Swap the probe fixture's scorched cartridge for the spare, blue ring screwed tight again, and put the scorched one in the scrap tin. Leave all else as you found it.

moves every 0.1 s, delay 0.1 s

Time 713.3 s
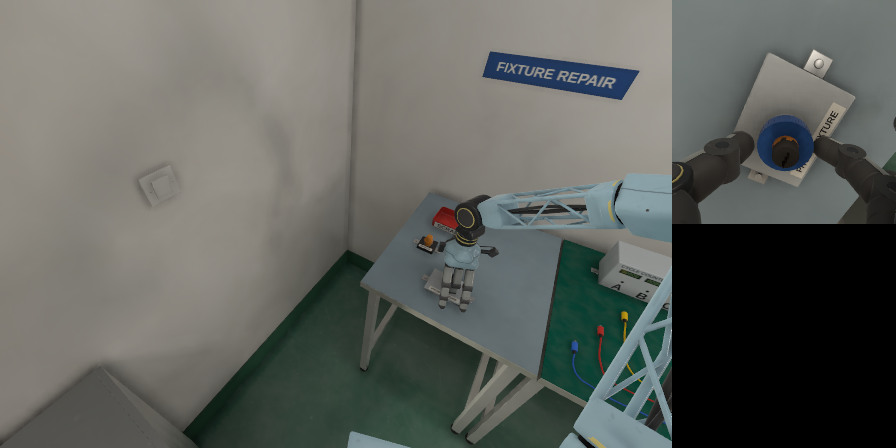C542 R594697404500600500472500404055t500460676i530607670m500539678r470607670e633560318

R500499499500546500500i500512490r500512491
R500499500500546500500r500510492e480487504
R501500500500547499500i500504496
R500500500500547499500
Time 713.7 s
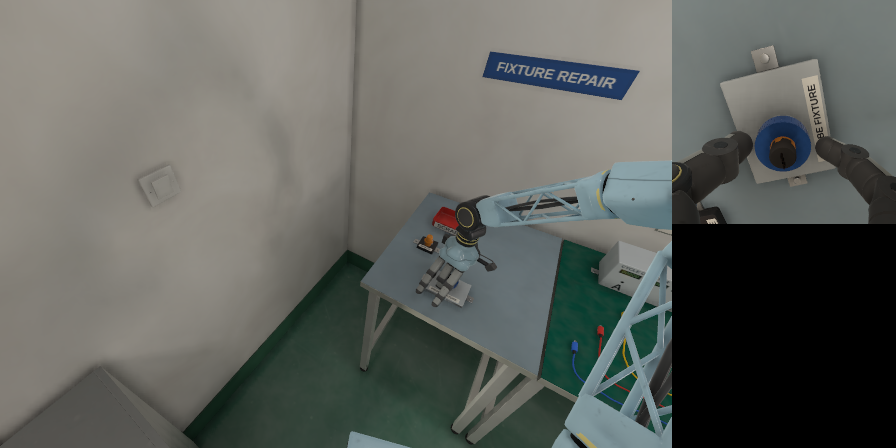C542 R594697404500600500417500444058t500459676i530620661m500540678r470622659e625554320

R499499500500547500500i500505496
R500500499500547500500i500505496e480489505
R501500499500548500500i500505496
R500500500500549500500i500502498
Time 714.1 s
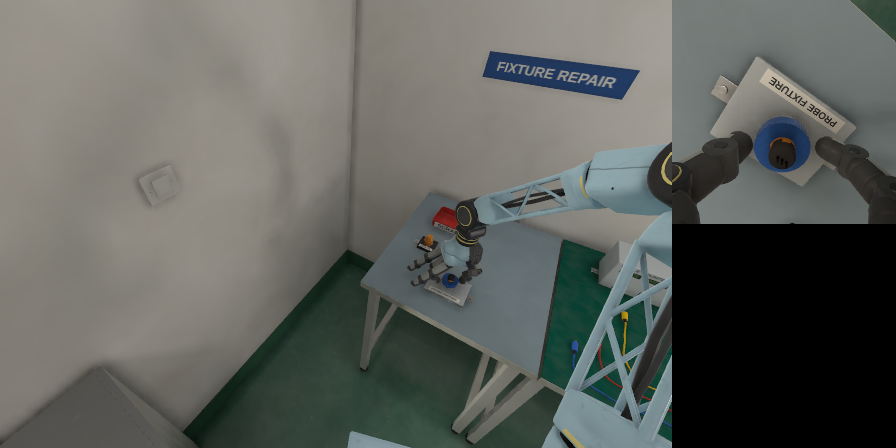C542 R594697404500600500401500513057t500459676i530623659m500540678r470624657e614548322

R500500500500550500500
R500500500500550499500
R500499499500549499500
R500499500500549500500e479494505
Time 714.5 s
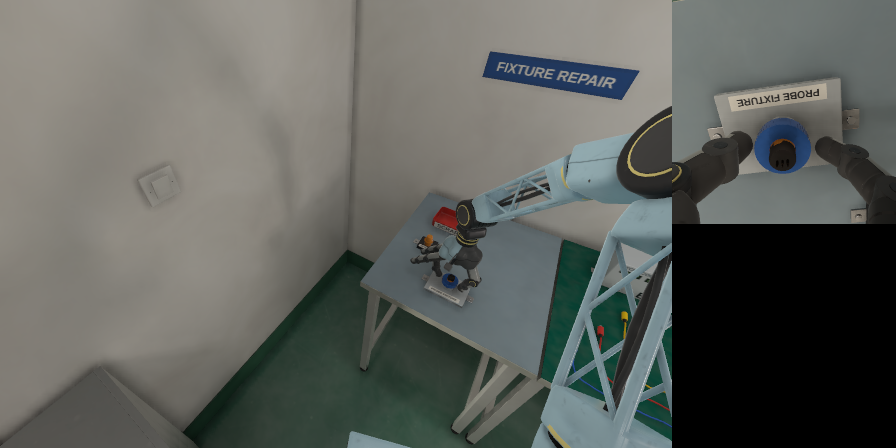C542 R594697404500600500437500577057t500459676i530624657m500540678r470624657e603544325

R501500500500550500500
R501500499500551500500
R499500500500551499500
R500499500500551499500
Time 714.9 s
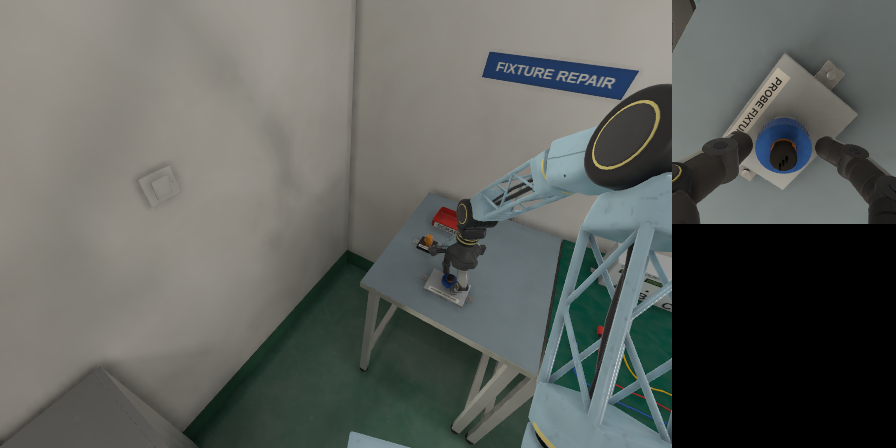C542 R594697404500600500508500600057t500459676i530625657m500540678r470624657e593541327

R500500500500552499500
R500500499500552500500e478498505
R500500500500552500500
R501500500500552499500
